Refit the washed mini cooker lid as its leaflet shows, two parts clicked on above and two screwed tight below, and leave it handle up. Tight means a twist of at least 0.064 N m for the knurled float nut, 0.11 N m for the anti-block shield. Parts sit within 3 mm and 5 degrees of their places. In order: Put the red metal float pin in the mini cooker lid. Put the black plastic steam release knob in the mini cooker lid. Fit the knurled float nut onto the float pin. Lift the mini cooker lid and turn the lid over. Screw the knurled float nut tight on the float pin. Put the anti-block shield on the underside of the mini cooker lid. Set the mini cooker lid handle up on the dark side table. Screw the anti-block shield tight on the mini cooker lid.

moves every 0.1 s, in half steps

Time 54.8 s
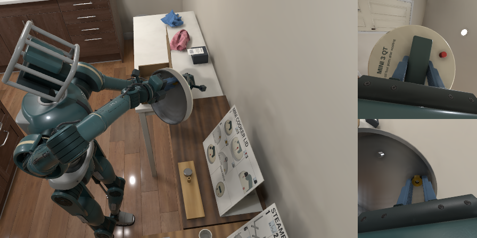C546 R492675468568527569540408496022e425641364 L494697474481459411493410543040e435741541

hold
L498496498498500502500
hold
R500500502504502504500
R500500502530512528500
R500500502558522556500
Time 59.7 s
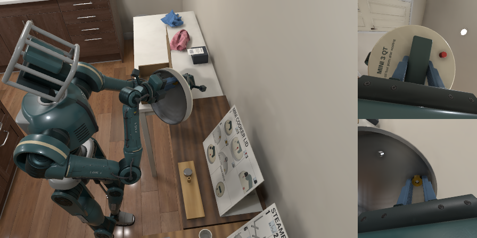C546 R492676467568528568539408498022e444729401 L494697473481458411493410544040e435742540

R498498500500500500511
hold
hold
hold
R500500498498498496500
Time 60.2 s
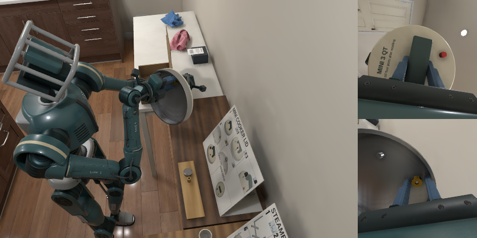C546 R492676467568528568539408498033e444729401 L494698473482459411493410543040e435742540

R500500500474488470500
R500502504442476440500
R500502502424472426500
R500500500420470424500
R498500500420468422500
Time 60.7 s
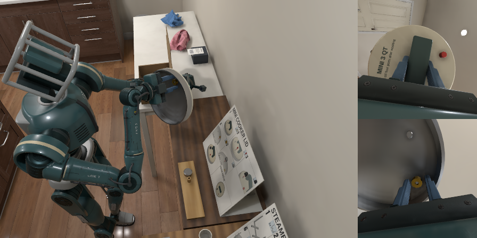C546 R492676468568527568477419555033e448722387 L494698473481459411493410543040e435742540

R498500500422468422500
R498500500422470424500
R498498498420470422500
R498498500420470422500
R498500500420470422500
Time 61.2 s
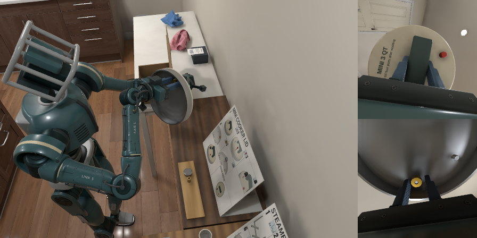C546 R492676468568526568428510569033e450707371 L494698473481459411493410543040e435742540

R500500500420470424500
R500498498420468424500
R498498498420468422500e488432466
R498500500422468422500
R498500500422470422500
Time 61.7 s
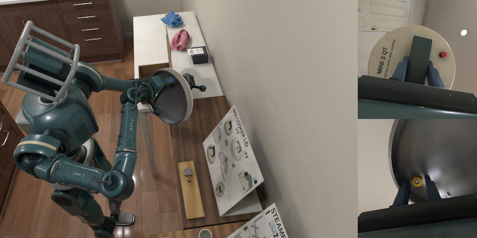C546 R492676468568526569457590508033e447689361 L494698473481459411493410543040e435742540

R498500500420470422500
R498498500420470422500
R498498500420470422500
R500500500420470422500
R500500500422470424500
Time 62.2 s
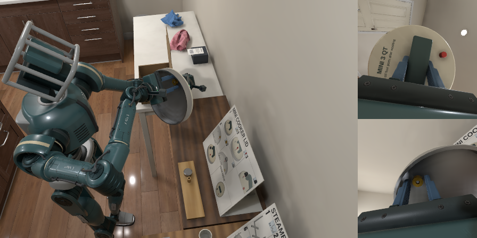C546 R492676468568526568533572439033e442673358 L494697473481459411493410543040e435742540

R500500498422470424500
R498500498420468422500e468428502
R498500500420468422500
R498498500420470422500
R498500500420470424500
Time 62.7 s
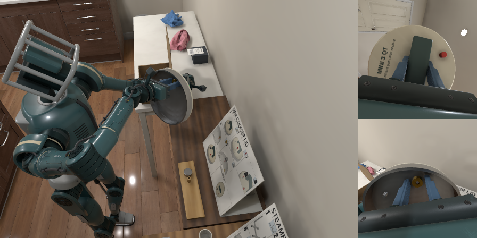C546 R492675468568526568573476436033e434654359 L494698473481459411493410543040e435742540

R498500500420470424500
R500498498422470422500
R500498500424470424466
R500500500448480450500
R498500500480492482500
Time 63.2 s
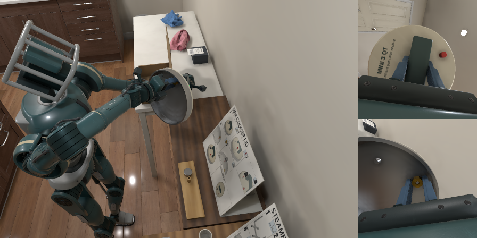C546 R492675469568526568547413487023e424640365 L494697473482459411493410543040e435742540

hold
R500500498502502502500
R498500500528512526500
R498500500560524558500
R500500500576528576500
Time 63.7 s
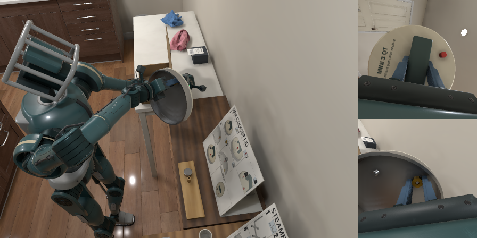C546 R492675468568527568566437459023e427644363 L494698473481459411493410543040e435742540

R500498500580530578500
R498498500580530578500
R496500500580530578500
R498500500580530578500
R498500502578530576500
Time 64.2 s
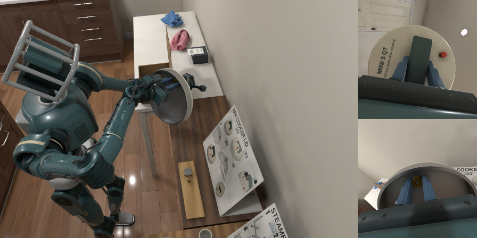C546 R492676468568527568558537428023e438662357 L494698473481459411493410543040e435742540

R498498502578530576500
R498498502580530578500
R498498500580530578500
R496500500580530578500
R496500502580530578500
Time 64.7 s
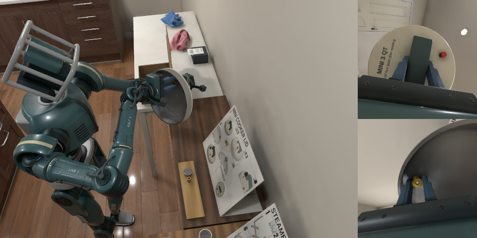C546 R492676468568527568486596476023e445680359 L494697473481459411492410543040e435742540

R498498502580530576500e516556516
R498498502580530578500
R498498500580530578500
R498498500580530578500
R498500500580530576500
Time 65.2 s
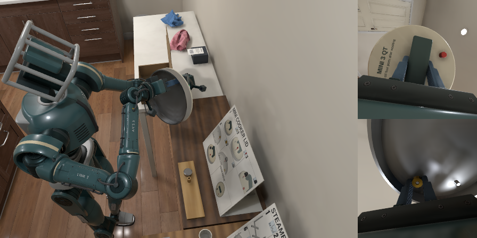C546 R492676468568527568430550551023e449697365 L494697473481458411493410543040e435742540

R498500502580530576500
R498498502580530576500
R498498500580530578500e502556542
R498498500580530578500
R498498500582530578500
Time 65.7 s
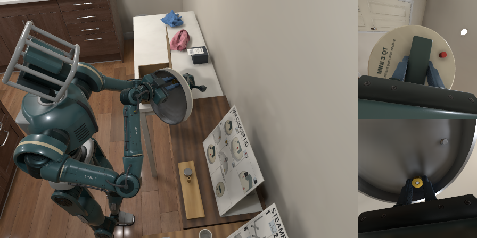C546 R492676468568527568450449570023e450713377 L494697473481458411493410543040e435742540

R498498500582530578500
R498498500580530576500
R498498500580530576500
R498498500580530576500e480542570
R498498500578530576500e480532562
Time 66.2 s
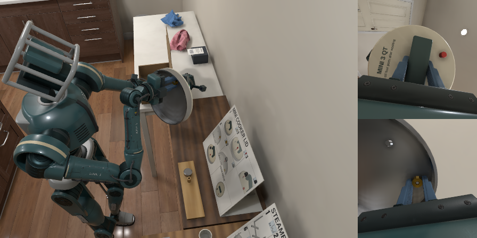C546 R492676468568527568525404513023e446727395 L494697473481459411493410543040e435742540

R498500500552520552500
R498500498520508520500e496508510
hold
hold
R498498500500500498511
